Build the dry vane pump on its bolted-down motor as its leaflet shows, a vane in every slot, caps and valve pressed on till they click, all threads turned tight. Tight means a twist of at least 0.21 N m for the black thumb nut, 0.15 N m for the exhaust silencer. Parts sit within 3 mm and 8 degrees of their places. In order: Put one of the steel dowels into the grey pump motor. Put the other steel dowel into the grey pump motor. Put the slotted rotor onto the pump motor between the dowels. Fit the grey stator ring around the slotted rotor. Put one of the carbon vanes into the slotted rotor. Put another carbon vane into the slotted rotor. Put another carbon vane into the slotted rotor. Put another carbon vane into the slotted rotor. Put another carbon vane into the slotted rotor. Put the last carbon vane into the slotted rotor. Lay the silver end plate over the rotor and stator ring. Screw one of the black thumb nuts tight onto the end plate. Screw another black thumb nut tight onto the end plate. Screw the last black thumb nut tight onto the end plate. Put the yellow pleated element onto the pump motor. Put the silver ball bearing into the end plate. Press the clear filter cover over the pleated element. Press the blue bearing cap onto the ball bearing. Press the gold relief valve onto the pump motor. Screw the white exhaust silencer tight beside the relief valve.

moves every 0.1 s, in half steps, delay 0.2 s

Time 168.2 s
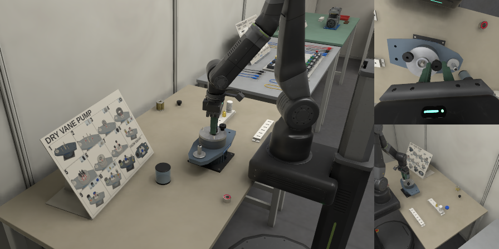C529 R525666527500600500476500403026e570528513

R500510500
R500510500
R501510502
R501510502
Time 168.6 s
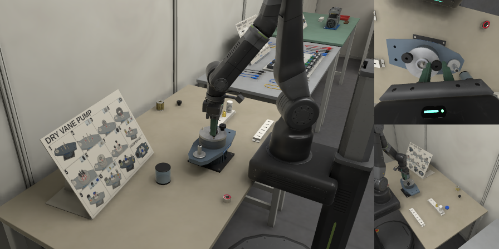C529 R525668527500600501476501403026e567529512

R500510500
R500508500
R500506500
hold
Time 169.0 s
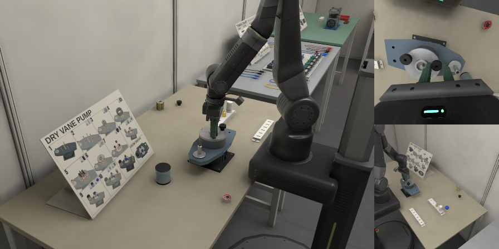C529 R525670527500600501476501403026e565529512

hold
R500506500501550502500
R500506500501598502500
R500506500501614502500
R500506500498616501500
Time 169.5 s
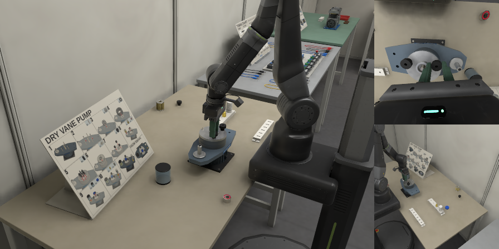C529 R525670527500600501452501412026e565529512

R500504500498616501500
R497504499501616502500
R497504499501616502500
R497504499499616503500
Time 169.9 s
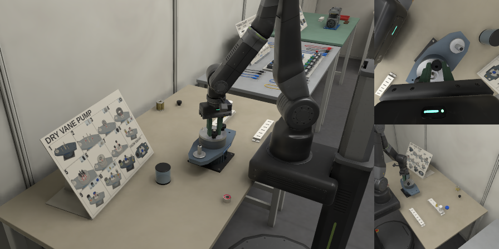C529 R525670528500600501402500481026e565529512

R497504499499616503500
R497504499499616503500
R497504499499618503500
R496504499501618502500
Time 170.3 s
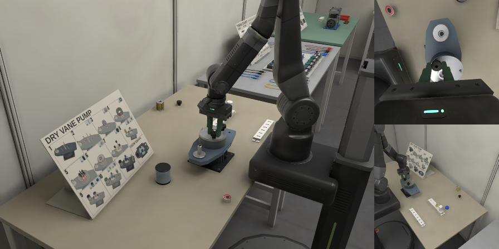C529 R525670527500600501430500572026e565529512

R496504499501616502500
R496504499501616502500
R496502501501616502500
R496502501501616502500
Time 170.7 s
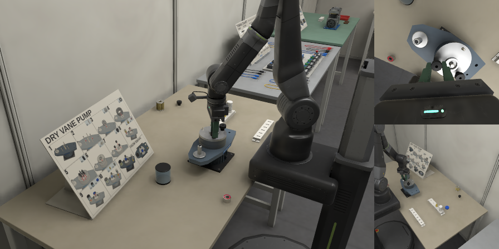C529 R526670527501600501512499599026e565529512

R496502501501616502500
R496502501501616504500
R496502501501616504500
R496502501501616502500
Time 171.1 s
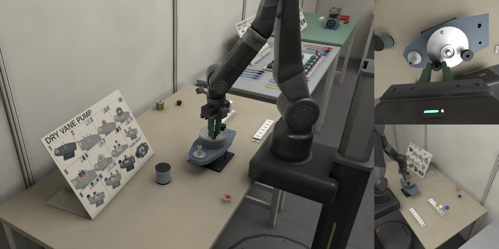C529 R525670527500600500584499554026e565529512

R497502503501616502500
R497502503501616502500
R499502503501616502500
R499502503501618502500
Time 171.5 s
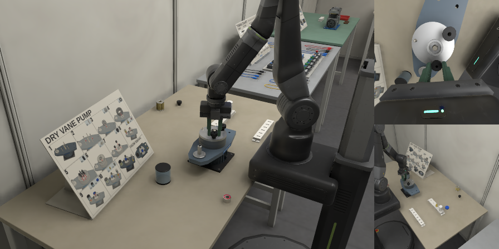C529 R525670527501600500595500469026e565529512

R499502503501618502500
R499502503501608502511
R499502503501568502500
R499500503501528502500
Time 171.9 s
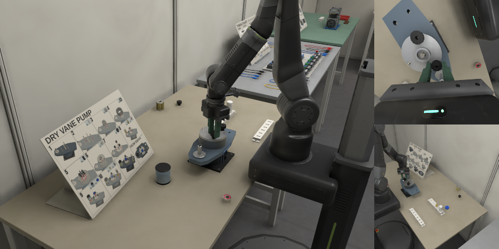C529 R525670527500600500538500408026e565529512

hold
hold
R502500499
R502500499
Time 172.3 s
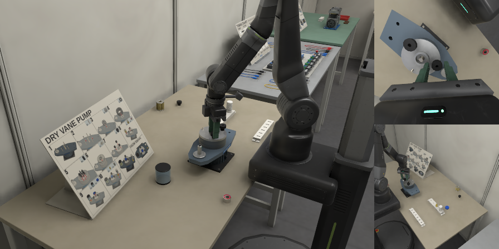C529 R525670528500600500527500404037e565529512

hold
hold
R500500500500450500500
R502500499502400499500
R502500499502386499500
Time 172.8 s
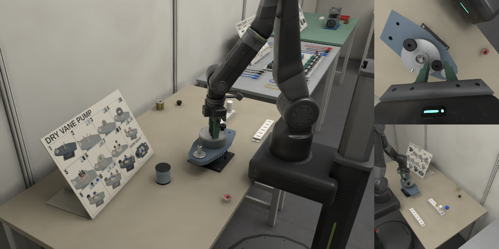C529 R525670527500600500532500405037e565529512

R501498502500386500500
R501498502499384498500
R502500499499384498500
R502500499500384500500
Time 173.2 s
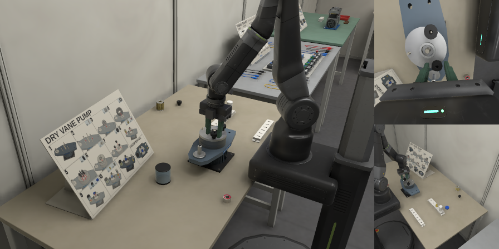C529 R525670527500600501593501464037e565529512

R500498500500384500500
R500498500500384500500
R503500501500384500500
R503500501502384499500
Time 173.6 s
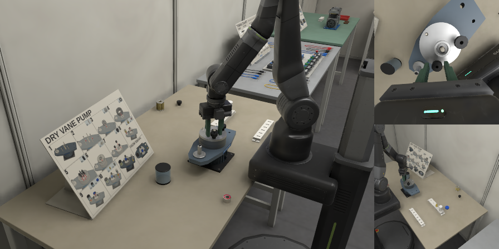C529 R525670527500600501587500550037e565529512

R500498500502384499500
R500498500499384498500
R503500501499386498500
R503500501500386500500
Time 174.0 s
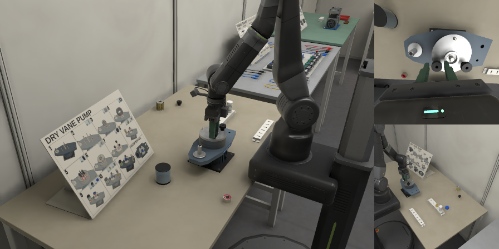C529 R525670527499600501515499599037e565529512

R502500499500384500500
R500498500502384499500
R500498500502384499500
R502500499500384500500
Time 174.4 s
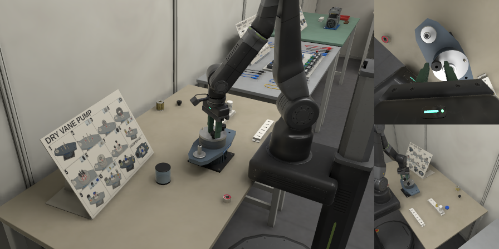C529 R525670527500600500433500574037e565529512

R503500501500384500500
R501498502500384500500
R500498500500384500500
R502500499502384499500
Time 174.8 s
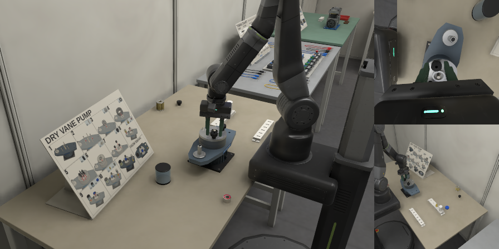C529 R525670527500600500400500494037e566529512

R502500499502384499500
R501498502500384500500
R501498502499392498478
R502500499500432500500
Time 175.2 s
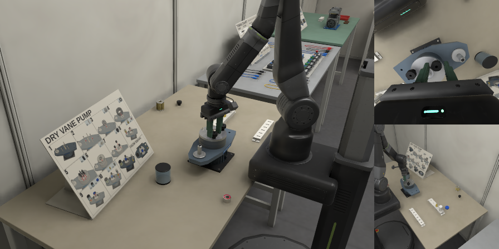C529 R525670527500600501442500418037e566529512

R502500499500476500500
R501500502500496500500
hold
R500500500500500500500
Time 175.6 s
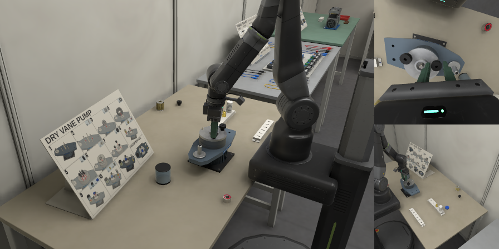C529 R525670527500600501481501402027e566529512

hold
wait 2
R500500500500550500500
R500500500500600500500
R500500500501614502500
